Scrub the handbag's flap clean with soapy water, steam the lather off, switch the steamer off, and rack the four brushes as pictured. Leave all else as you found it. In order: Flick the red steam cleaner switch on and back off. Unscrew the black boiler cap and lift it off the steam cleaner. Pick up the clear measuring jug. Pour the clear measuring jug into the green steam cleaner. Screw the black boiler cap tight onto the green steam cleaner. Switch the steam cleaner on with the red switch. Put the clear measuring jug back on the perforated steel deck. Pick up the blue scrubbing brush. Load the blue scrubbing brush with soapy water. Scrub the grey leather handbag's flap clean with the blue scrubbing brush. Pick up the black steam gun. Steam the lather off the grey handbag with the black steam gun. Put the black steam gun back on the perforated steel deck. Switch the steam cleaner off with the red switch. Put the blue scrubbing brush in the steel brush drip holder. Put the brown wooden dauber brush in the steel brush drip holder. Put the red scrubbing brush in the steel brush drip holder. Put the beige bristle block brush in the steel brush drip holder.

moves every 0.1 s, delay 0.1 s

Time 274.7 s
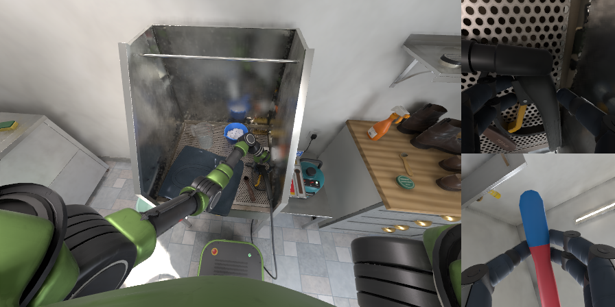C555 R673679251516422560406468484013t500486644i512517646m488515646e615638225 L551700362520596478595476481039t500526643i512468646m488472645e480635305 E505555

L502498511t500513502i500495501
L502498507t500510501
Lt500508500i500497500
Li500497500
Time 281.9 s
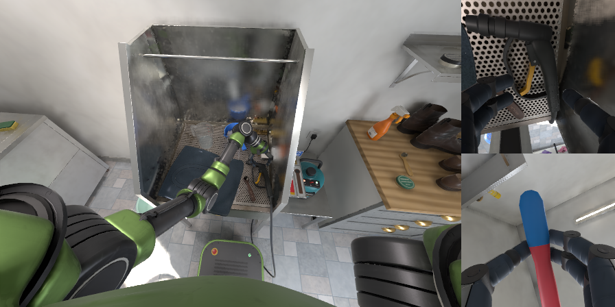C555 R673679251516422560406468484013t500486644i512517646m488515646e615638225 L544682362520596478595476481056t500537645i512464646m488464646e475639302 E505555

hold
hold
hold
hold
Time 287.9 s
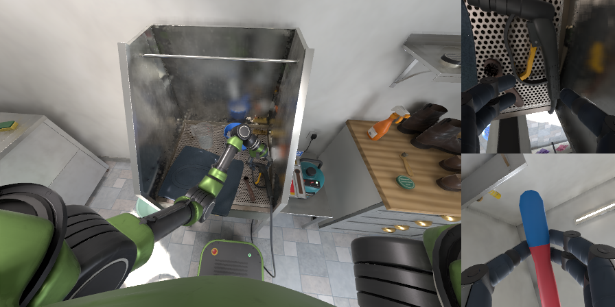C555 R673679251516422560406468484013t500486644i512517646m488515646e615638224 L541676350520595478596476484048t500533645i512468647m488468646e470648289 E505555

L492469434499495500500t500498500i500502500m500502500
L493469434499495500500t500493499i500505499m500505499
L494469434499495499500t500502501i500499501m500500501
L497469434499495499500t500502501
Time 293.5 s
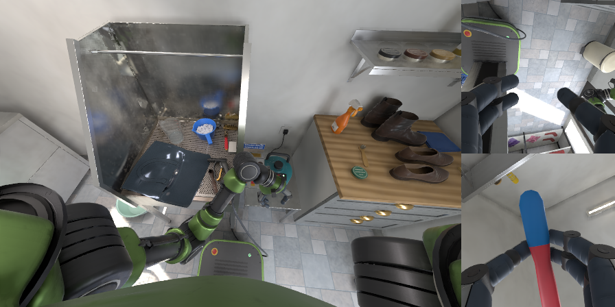C555 R673679252516422560406468484013t500486644i512517646m488515646e615638225 L546652300525594478597474499044t500531646i512470647m488470647e464656267 E505555

hold
hold
hold
hold
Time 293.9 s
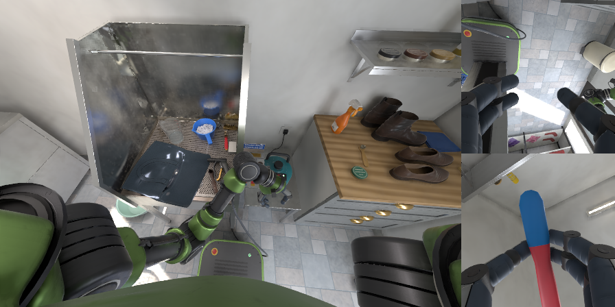C555 R673679252516422560406468484013t500486644i512517646m488515646e615638225 L546652300525594478596474499044t500531646i512470647m488470647e464656266 E505555

hold
hold
hold
Rt500516493i500482492m500485493
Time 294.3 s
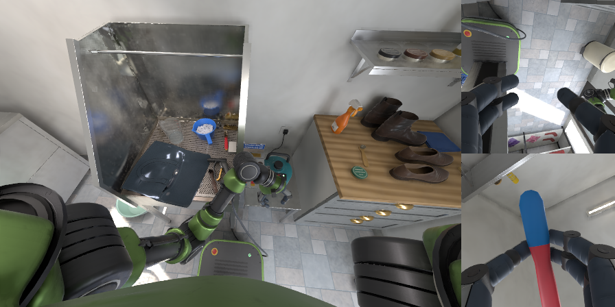C555 R673679252516422560406468484013t500486644i512517646m488515646e615638225 L546652300525594478596474499044t500531646i512470647m488470647e464656266 E505555

hold
hold
hold
hold
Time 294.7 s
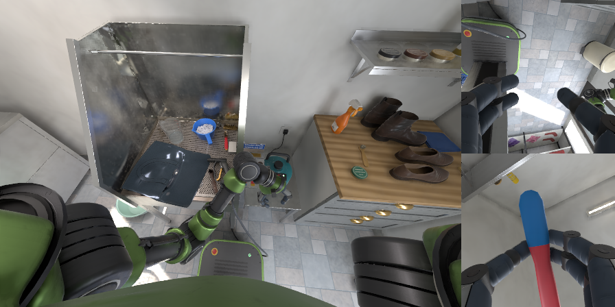C555 R673679252516422560406468484013t500486644i512517646m488515646e615638225 L546652300525594478596474499044t500531646i512470647m488470647e464656266 E505555

hold
hold
hold
hold
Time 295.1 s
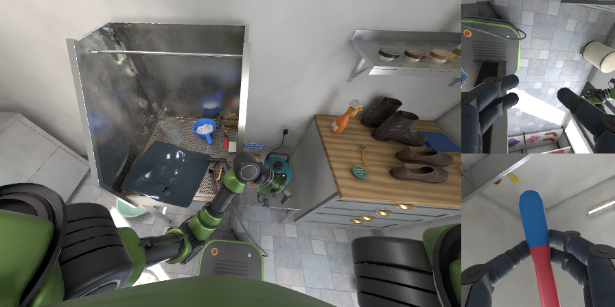C555 R673679252516422560406468484013t500486644i512517646m488515646e615638225 L546652300525594478596474499044t500531646i512470647m488470647e464656266 E505555

hold
hold
hold
hold
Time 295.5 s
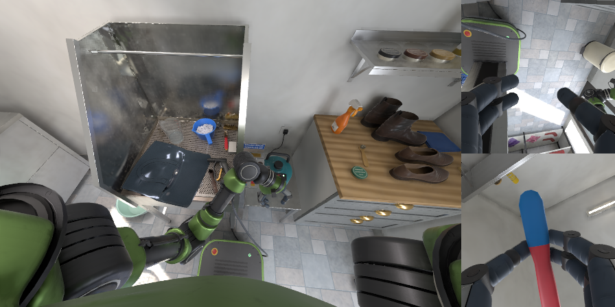C555 R673679252516422560406468484013t500486644i512517646m488515646e615638225 L546652300525594478596474499044t500531646i512470647m488470647e464656266 E505555

hold
hold
hold
hold
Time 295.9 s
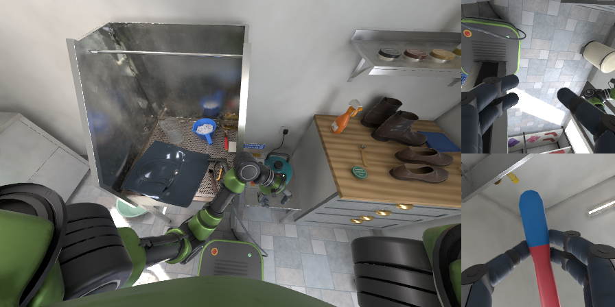C555 R673679252516422560406468484013t500486644i512517646m488515646e615638225 L546652300525594478596474499044t500531646i512470647m488470647e464656266 E505555

hold
hold
hold
hold
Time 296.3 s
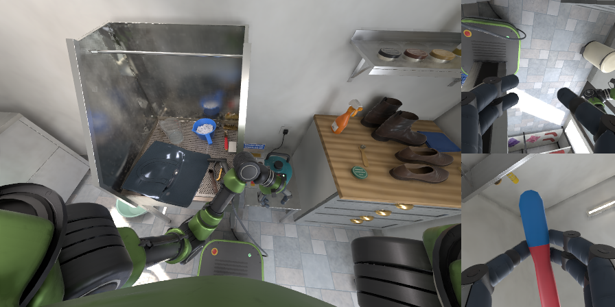C555 R673679252516422560406468484013t500486644i512517646m488515646e615638225 L546652300525594478596474499044t500531646i512470647m488470647e464656266 E505555

hold
hold
hold
hold
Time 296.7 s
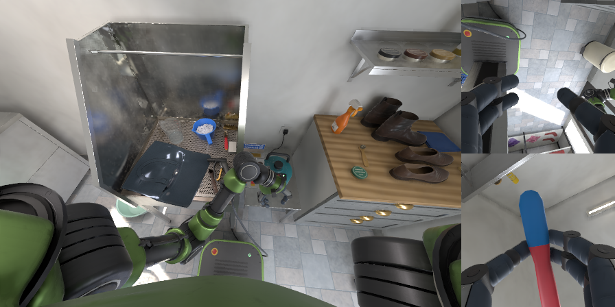C555 R673679252516422560406468484013t500486644i512517646m488515646e615638225 L546652300525594478596474499044t500531646i512470647m488470647e464656266 E505555

hold
hold
hold
hold
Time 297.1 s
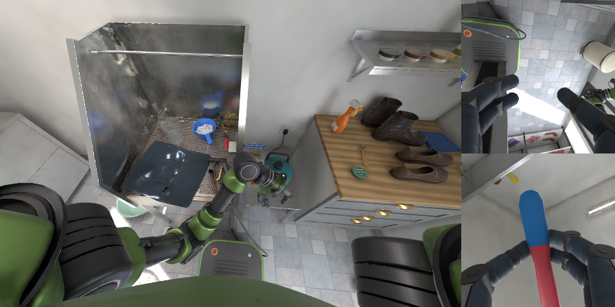C555 R673679252516422560406468484013t500486644i512517646m488515646e615638225 L546652300525594478596474499044t500531646i512470647m488470647e464656266 E505555

hold
hold
hold
hold
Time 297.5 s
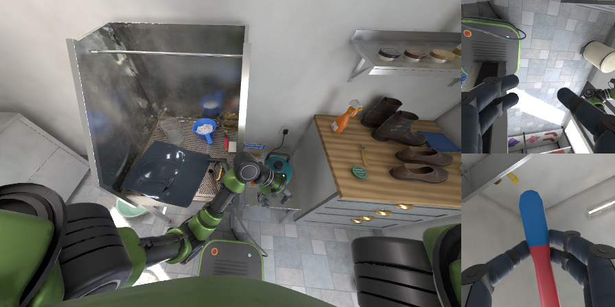C555 R673679252516422560406468484013t500486644i512517646m488515646e615638225 L546652300525594478596474499044t500531646i512470647m488470647e464656266 E505555

hold
hold
hold
hold
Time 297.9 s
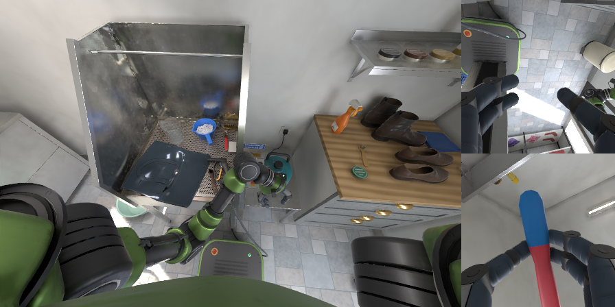C555 R673679252516422560406468484013t500486644i512517646m488515646e615638225 L546652300525594478596474499044t500531646i512470647m488470647e464656266 E505555

hold
hold
hold
hold
